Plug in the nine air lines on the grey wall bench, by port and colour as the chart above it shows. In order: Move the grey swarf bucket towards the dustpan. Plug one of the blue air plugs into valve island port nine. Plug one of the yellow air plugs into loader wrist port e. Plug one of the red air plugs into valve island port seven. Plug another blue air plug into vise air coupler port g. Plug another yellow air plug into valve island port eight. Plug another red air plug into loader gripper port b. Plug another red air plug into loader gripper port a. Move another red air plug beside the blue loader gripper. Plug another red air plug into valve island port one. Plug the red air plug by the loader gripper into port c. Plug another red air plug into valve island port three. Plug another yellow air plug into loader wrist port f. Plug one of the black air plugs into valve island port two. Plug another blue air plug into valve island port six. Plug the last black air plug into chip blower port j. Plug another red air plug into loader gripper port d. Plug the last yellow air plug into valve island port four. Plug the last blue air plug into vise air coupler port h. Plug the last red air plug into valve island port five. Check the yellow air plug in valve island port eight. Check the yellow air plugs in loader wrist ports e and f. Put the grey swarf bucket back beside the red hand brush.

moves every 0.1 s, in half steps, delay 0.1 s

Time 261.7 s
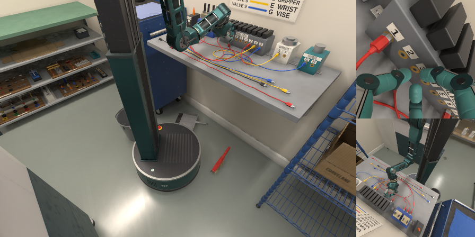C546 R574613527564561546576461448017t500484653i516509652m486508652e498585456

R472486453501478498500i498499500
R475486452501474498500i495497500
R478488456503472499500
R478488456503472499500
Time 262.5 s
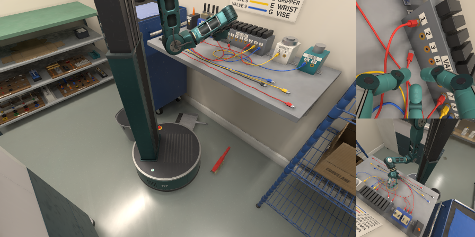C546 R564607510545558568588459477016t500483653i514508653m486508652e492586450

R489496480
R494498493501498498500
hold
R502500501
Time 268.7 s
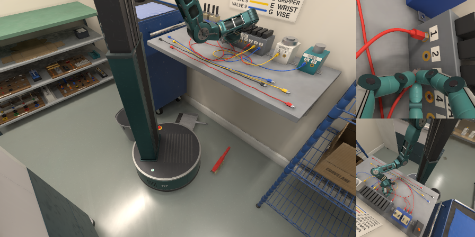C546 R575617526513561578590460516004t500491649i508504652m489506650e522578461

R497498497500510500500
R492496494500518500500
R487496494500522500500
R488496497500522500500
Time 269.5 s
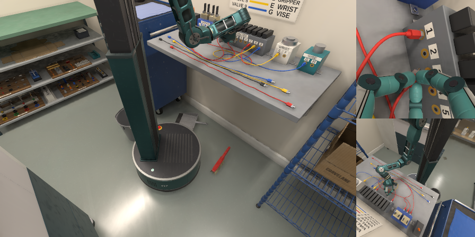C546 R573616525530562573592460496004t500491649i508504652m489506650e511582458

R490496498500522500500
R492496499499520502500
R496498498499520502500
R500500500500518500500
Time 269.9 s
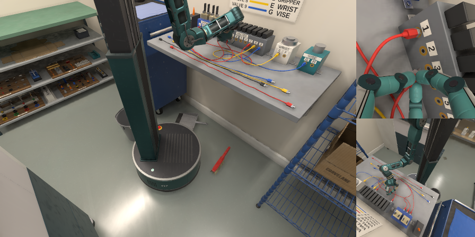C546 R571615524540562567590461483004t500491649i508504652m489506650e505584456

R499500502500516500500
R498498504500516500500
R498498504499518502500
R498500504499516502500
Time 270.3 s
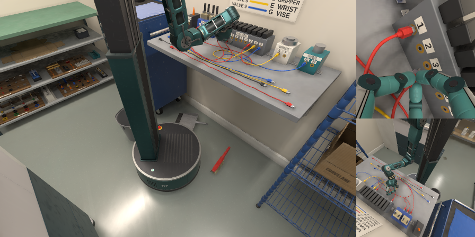C546 R572615524548563561588461471004t500491649i508504652m489506650e501585455

R498500504500516500500
R498498504500516500500
R498498504499518502500
R501498503499516502500
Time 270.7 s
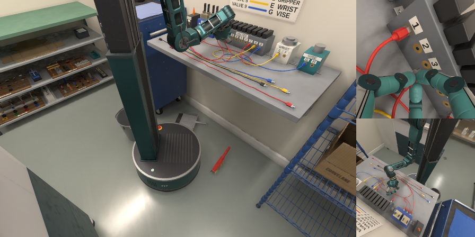C546 R571615525554563555584462461004t500491649i508504652m489506650e499585455

R500500504500516500500
R501500503498514499500
R499500502500510500500
hold
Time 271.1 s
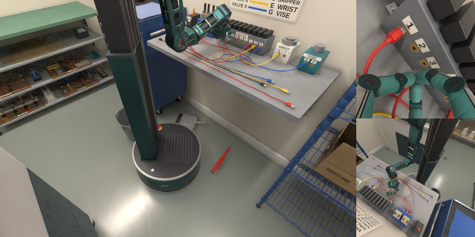C546 R572614526560564548579462452004t500491649i508504652m489506650e497585455

hold
hold
R509500508497496501500
R518498514497494503500
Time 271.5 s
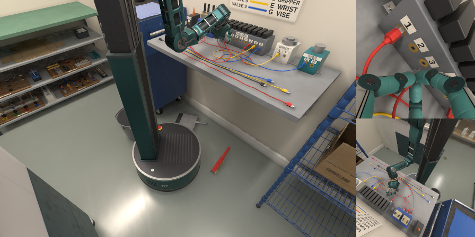C546 R572614526561564547578462451004t500491649i508504652m489506650e497585454

R523498518
R519500517
R519498517
R523496518
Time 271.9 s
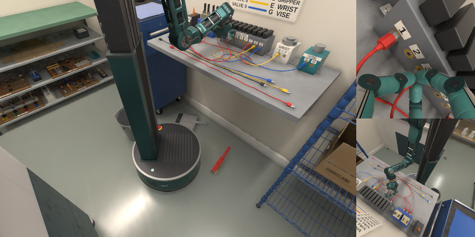C546 R575615528558566547580463453004t500491648i508504652m489506650e502584458

R523496518
hold
hold
R506500502i501501500
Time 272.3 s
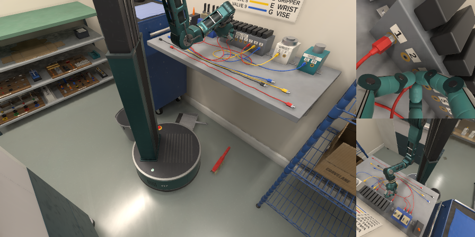C546 R576614529558567547580463454003t500491648i506504652m489506650e504584459

R498502495
R496502494i502501499
hold
hold
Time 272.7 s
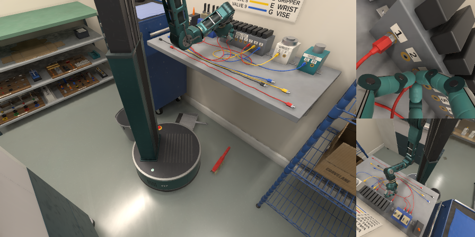C546 R576614529559565548580462453004t500491648i507504651m489506650e502584458

hold
Rt500516490i499500501m524486482
R496500494t500506497m509495495
R494500493t500499500i501500500m499500500
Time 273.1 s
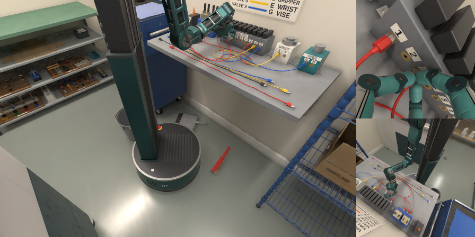C546 R576614529559565548580462453004t500490649i508505651m489506650e502584458

R491496492t500499500m499501500
R484484487t500498500i503501500m498501500
R479470478t500498500i503502500m498501500
R477462453501504498500t500495501i507504500m496502500
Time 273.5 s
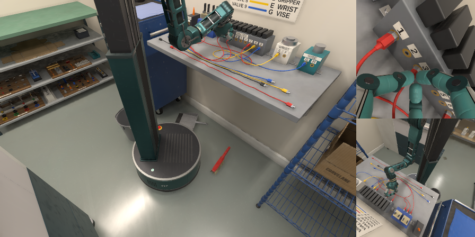C546 R574612527559565548580462453007t500488649i509505651m488507651e501585457

R480464426501512498500t500494502i508504501m496503501
R501478402501528498500t500494502i507504501m496502501
R526490389500544500500t500495502m497502501
R540498382500554500500
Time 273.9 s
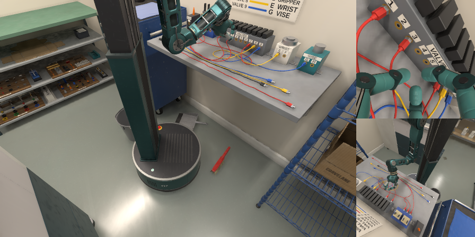C546 R572606511565565540573462443021t500482651i516510652m484509651e493586451

R544500384500556500500t500498501m498501501
R546502385498558499500
R546500385498558499500
R545502382499558497500i501500500
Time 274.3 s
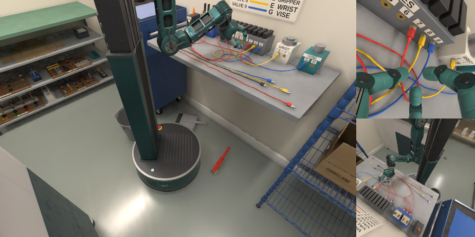C546 R582606483575565508542462417025t500479652i518510652m482511652e487586449

R547502381499556497500
R546506383499556497500
R548506384499558497500
R548508384499558497500
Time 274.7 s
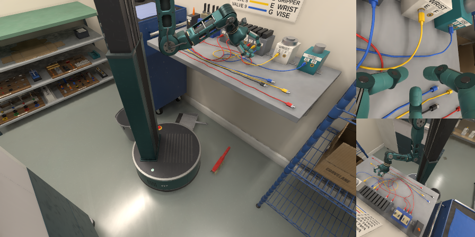C546 R591607461575564482511462408025t500479652i518511652m482511652e488586449

R548506384498556495500
R548508384497556497500
R549510386497556497500
R550510389497554497500
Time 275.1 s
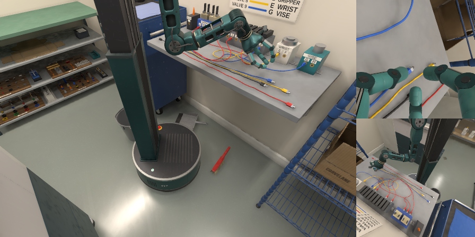C546 R600608436563563454474461412025t500479652i518511652m482511652e495586449

R545514395497550497500
R531528428496534498500
R517542466498518499500
R504534491
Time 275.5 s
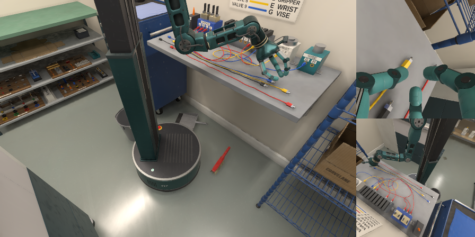C546 R607613418547561436449460424025t500479652i518511652m482511652e506584448

hold
hold
hold
R514512487
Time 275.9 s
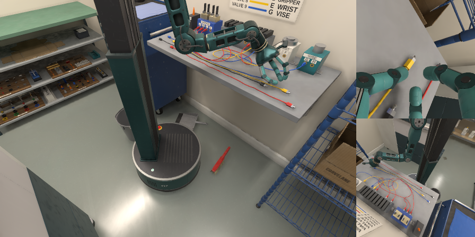C546 R607616417547561436448460425025t500479652i518511652m482511652e506584448

R526524474
R531532470
R526536474
R515532485
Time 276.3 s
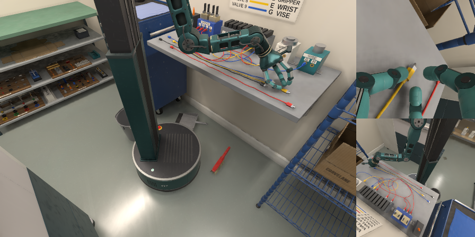C546 R612621413547561436448460425025t500479652i518511652m482511652e510583446

R504526495
R499516502
Rt500498501
Rt500497501m498501501
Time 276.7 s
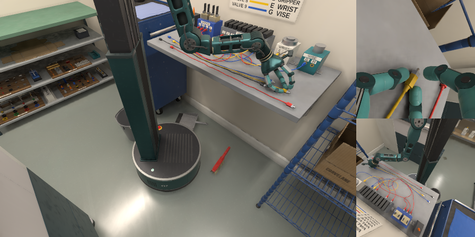C546 R614624411548560435447461425023t500481651i518511652m483510651e512582446

Rt500496502
Rt500499501i498499500m500500501
Rt500502501i496498500m502499501
R497514501501500503500t500503501
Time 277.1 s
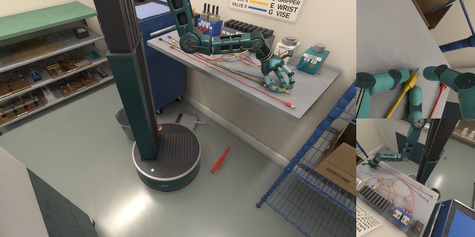C546 R614624412548560435447461425022t500482651i518510652m484509651e512583446

Ri496498500m502499501
Rt500497501i496498500m498501501
hold
Ri496498500
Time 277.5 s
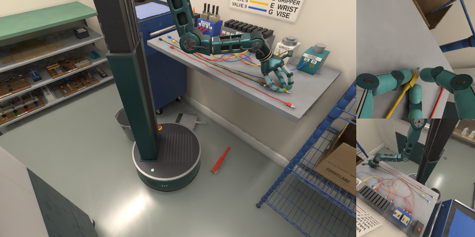C546 R614624412548560435447460425015t500484652i513508652m486508652e512583446

Ri496498500
Ri496498500
Ri496498500
Ri496497500
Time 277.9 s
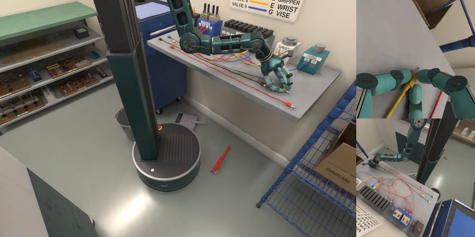C546 R614624412548560435447460425012t500484651i509505653m486508651e512583446

Ri496497500
Rt500503499i494496496m504497498
Rt500514493i481489485m518489489
Rt500524486i471483473m530483477
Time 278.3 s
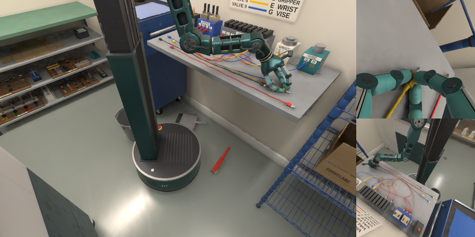C546 R614624412548560435447460425006t500485651i505503651m488507651e512583446

Rt500526484i469482469m531482474
Rt500522485i471483472
hold
Rt500521486
hold
